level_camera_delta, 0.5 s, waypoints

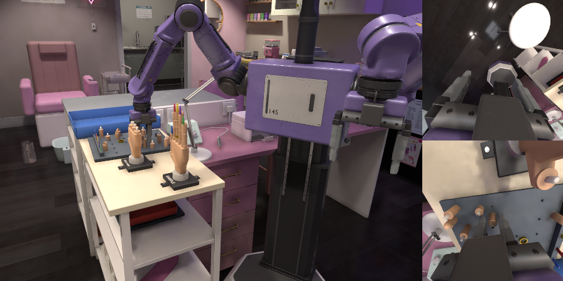R -258 430 1160, 0 100 0, -88 0 -48, 29. L 293 230 537, 0 100 0, -86 0 51, 94. Base. Camera 475, 1 35 94, 100 -2 0

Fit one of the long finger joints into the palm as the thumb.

R500500500500500500471 L500500500 B500500500
